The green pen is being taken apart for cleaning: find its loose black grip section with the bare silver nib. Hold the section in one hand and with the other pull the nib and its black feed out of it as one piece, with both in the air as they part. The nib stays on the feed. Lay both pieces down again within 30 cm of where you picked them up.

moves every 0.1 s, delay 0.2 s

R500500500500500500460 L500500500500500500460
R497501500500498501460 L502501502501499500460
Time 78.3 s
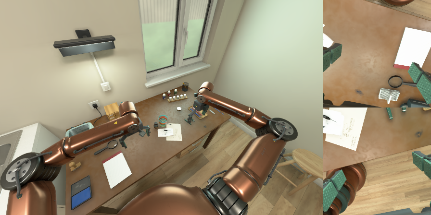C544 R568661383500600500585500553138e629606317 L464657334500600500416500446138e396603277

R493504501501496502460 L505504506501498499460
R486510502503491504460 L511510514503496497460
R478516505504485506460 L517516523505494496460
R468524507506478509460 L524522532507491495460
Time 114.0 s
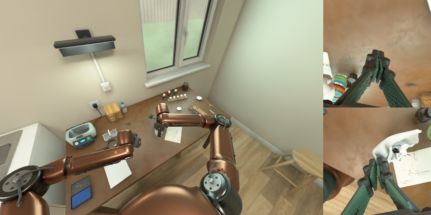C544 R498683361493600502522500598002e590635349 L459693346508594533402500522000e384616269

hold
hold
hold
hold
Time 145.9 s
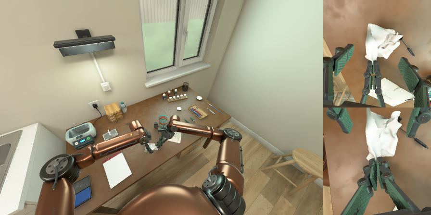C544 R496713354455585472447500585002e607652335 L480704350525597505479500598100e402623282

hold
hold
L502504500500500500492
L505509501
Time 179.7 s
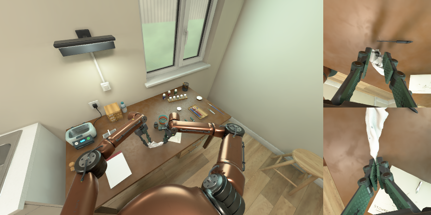C544 R509711362478597489454500589002e607643337 L473709358530593477561500579028e425632290

hold
hold
L499501499500500500490
L499501499500500500490
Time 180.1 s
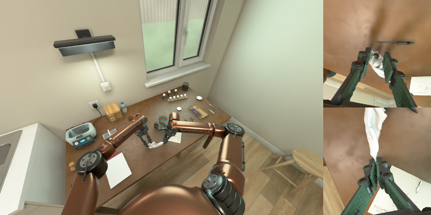C544 R509711362478597489454500589002e607643337 L474711358530593477561500579028e425633290

L500500499500500500490
L500500500500500500490
L500500500500500500490
L500500500500500500492
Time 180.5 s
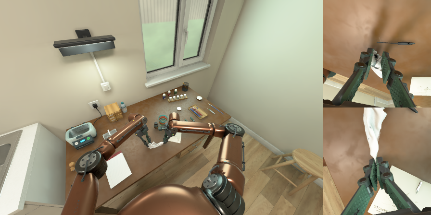C544 R509711362478597489454500589002e607643337 L474711358530593477561500579016e425633290

L501499499500500500495
L500499499
hold
hold
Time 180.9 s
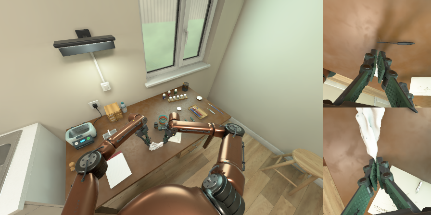C544 R509711362478597489454500589002e607643337 L474711358530593477561500579004e425633290

hold
hold
hold
hold
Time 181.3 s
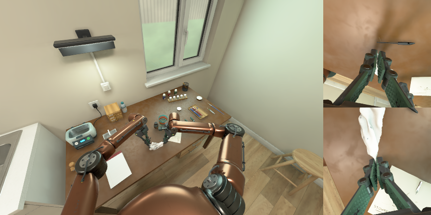C544 R509711362478597489454500589002e607643337 L474711358530593477561500579004e425633290

hold
hold
hold
hold
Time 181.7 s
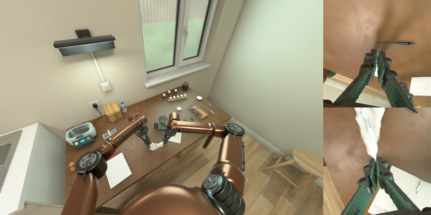C544 R509711362478597489454500589002e607643337 L474711358530593477561500579004e425633290

hold
hold
hold
hold
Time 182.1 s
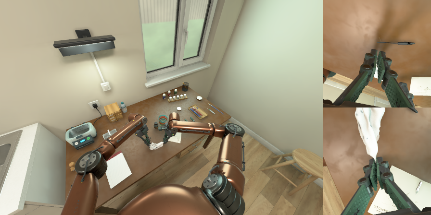C544 R509711362478597489454500589002e607643337 L474711358530593477561500579004e425633290

hold
hold
hold
hold
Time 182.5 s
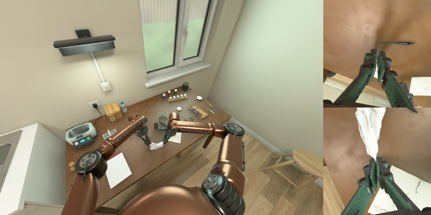C544 R509711362478597489454500589002e607643337 L474711358530593477561500579004e425633290

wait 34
L500500500500500500520
hold
hold
hold
hold
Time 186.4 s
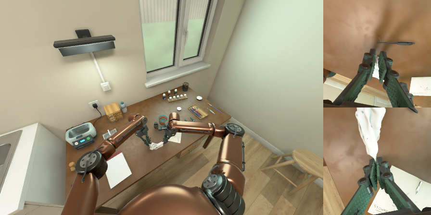C544 R509711362478597489454500589002e607643337 L474711358530593477561500579015e425633290

hold
L500499500
L499498500
L499496500500500500506
L498493501
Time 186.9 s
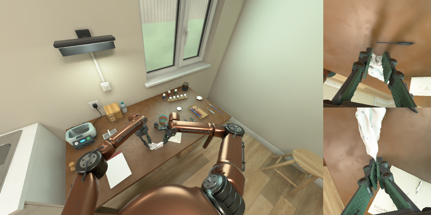C544 R509711362478597489454500589002e607643337 L474711358530593477561500579024e425633290

L497489502
L495485503501499501500
L495483501501497502510
L497485496502492503500e478486495
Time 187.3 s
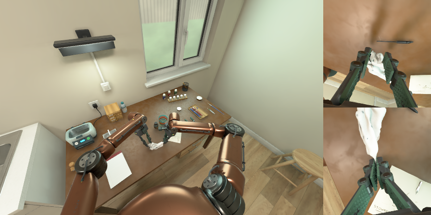C544 R509711362478597489454500589002e607643337 L473708358530593477561500579030e424631290

L500490490503488505500
L501495485504485506500
L503497484504485506500
L503498487503487504500
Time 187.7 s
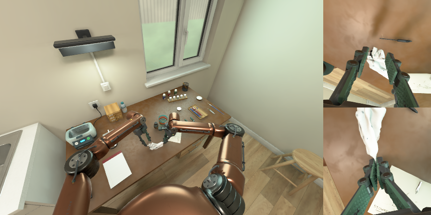C544 R509711362478597489454500589002e607643337 L472704356526595484550501587040e415626288

L502498491502491503500
hold
hold
hold
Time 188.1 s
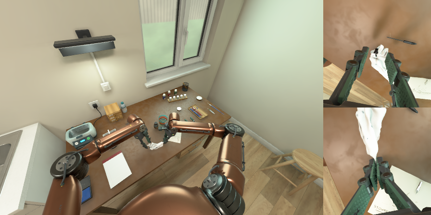C544 R509711362478597489454500589002e607643337 L473704353523597490539500592040e409625285

hold
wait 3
L502502499501502502484
L505505498502504505500
L509509497505507510500
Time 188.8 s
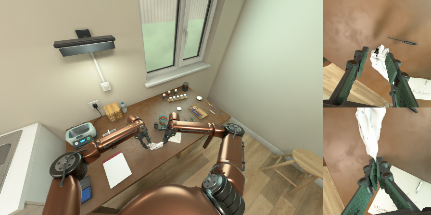C544 R509711362478597489454500589002e607643337 L473704352523597490538500592040e408624285

L510511497506508512500
L510512497506507512500
L507512497505506509500e513495506
L504512499
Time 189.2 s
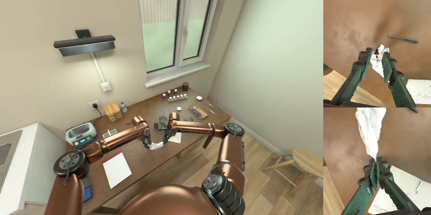C544 R509711362478597489454500589002e607643337 L476707352511599494546500589024e413623288

L502512499
L500512499500500501500
L500512499
L500510499
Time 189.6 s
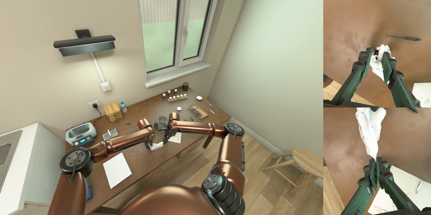C544 R509711362478597489454500589002e607643337 L477711351505600497550500587024e416623288

L500507500
hold
hold
hold
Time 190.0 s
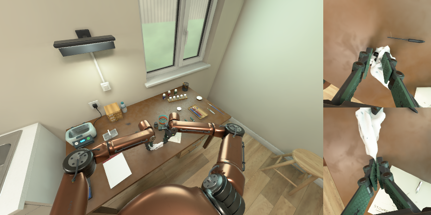C544 R509711362478597489454500589002e607643337 L477714351504600497550500587024e417625289

L499503499500500500490
L499503499500500500490
L499503499500500500476
hold
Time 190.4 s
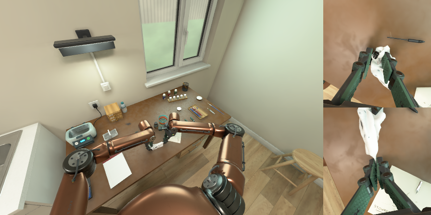C544 R509711362478597489454500589002e607643337 L477714351504600498550500587023e416625289

hold
hold
hold
hold
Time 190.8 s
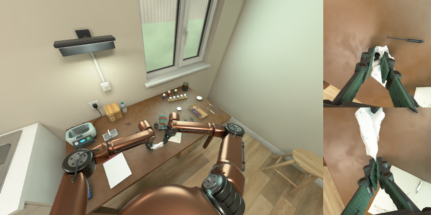C544 R509711362478597489454500589002e607643337 L477714351505600498550500587015e416625288

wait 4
L499502498500494500500
L499500497500488500500
L499498495500480500500
L499496493500475500500
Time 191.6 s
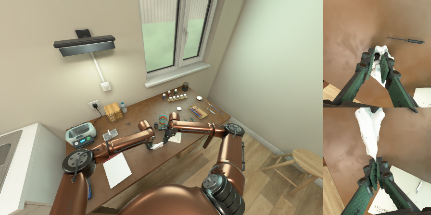C544 R509711362478597489454500589002e607643337 L477714351505600498544500590015e416625288

L499495493500471500500e493494498
L500495493500471500500e493493498
L500496494500471500500e494494498
L500497493500471500500e494497498
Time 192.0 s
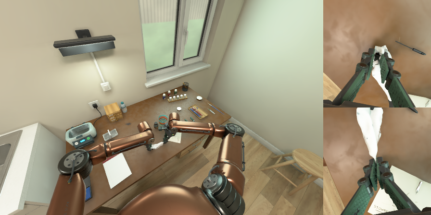C544 R509711362478597489454500589002e608643337 L477713349505600499513500599014e413623287

L500498494500471500500e494497497
L501498493500471500500
L501500493500473500500
L500500493500477500500
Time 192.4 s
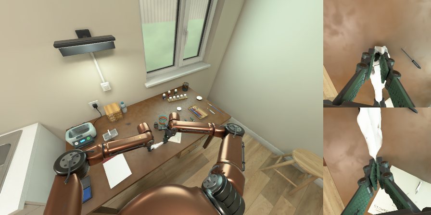C544 R509711362478597489454500589002e607643337 L477712346505600501477500597014e411622286

L496500494500485500500
L493499494500492500500
L491499494
L491499494
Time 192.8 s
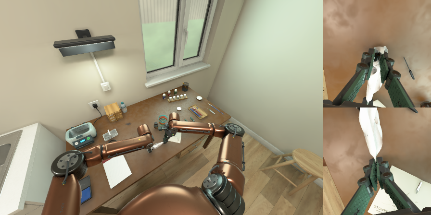C544 R509711362478597489454500589002e607643337 L477712344505600502456500590014e408622285

L490499494
L490499494
L489499494
L489499494
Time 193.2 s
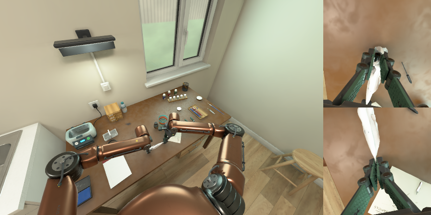C544 R509711362478597489454500589002e607643337 L474711342505600503456500590014e405622284

L488500494
L487500494
L487500493
L487500493
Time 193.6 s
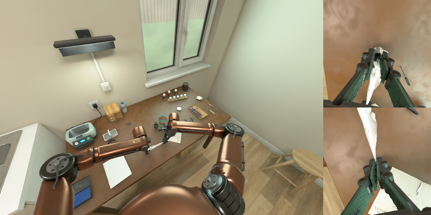C544 R509711361478597488454500589002e607643337 L471711341506600503456500590014e402621282

L490500494
L491500496
L493500497
hold
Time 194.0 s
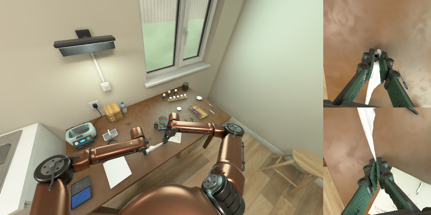C544 R509711361478597489454500589002e607643337 L468711339505600503456500590011e399621280

hold
hold
hold
hold
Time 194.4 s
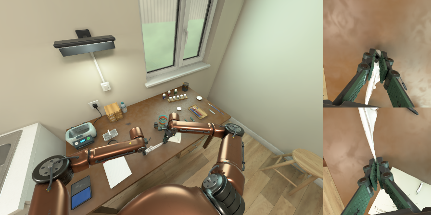C544 R509711361478597489454500589002e607643337 L467711339505600503456500590011e398621280

hold
L497501498501500497500e492499495
L496500498504500492500
L495499498507500486500
L494498498509500481500
L494499497510500478500
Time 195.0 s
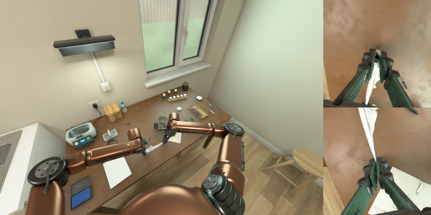C544 R508711361478597488454500589002e607643337 L467710338514599507456500590011e393622276

L494499497511500477500
L494499497511500478500
L495499498511500478500
L496499498510500477500
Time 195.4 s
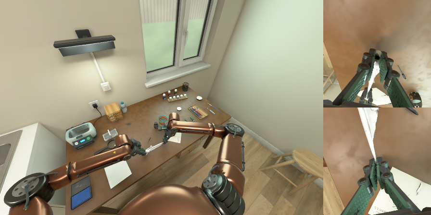C544 R509711361477597488454500589002e607643337 L466710338540589520456500590011e379632262

L496499498510500478500
L496498498509500481500
L495499497508500486500e489515475
L493498497e492506483
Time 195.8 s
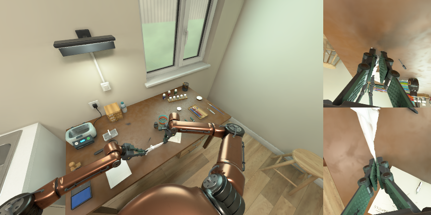C544 R509711362478597489454500589002e608643337 L465710337562573530456501590011e371642248

L493498497e494500490
L493498497
L493499497
L493498496
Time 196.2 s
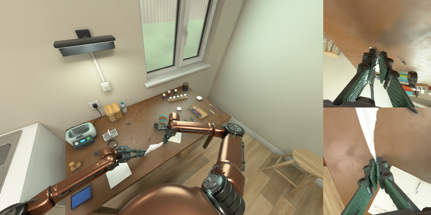C544 R509711362478597489454500589002e607643337 L463709336566567533456500590011e369643243

L493498496
L494499496
L496499498
hold
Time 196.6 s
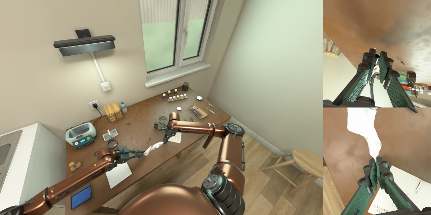C544 R509711362478597489454500589002e608643337 L460709335566567533456500590011e367642241

L500499499
hold
hold
hold
L498499499
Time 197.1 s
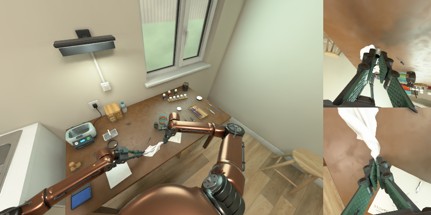C544 R509711362478597489454500589002e608643337 L460709335566567533456500590011e367642241

L496497498
L494496497
L492494495
L491494495
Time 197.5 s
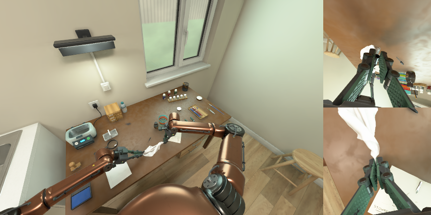C544 R509711362478597489454500589002e608643337 L459708334566567533456500590011e367642240

L491494495
L491494495
L491493495
L492494495
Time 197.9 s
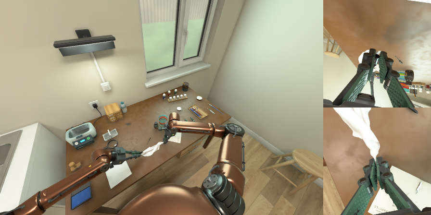C544 R509711362478597489454500589002e608643337 L456706332566567533456500590011e365640237

L494496496
L496498498
hold
hold
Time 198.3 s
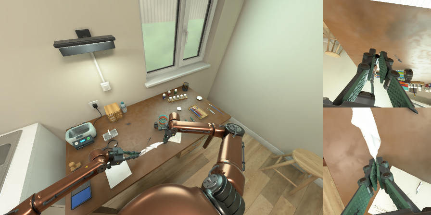C544 R509711362478597489454500589002e608643337 L453704331566567533456500590011e364639235

hold
hold
hold
L500499499498500503500
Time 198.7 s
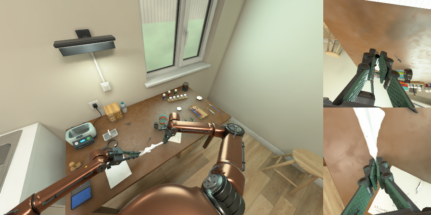C544 R509711362478597489454500589002e608643337 L453704331566567533456500590011e364639235

L500499499496500507500
L500498499494500513500
L499498499492500517500e508473527
L498497499492500518500
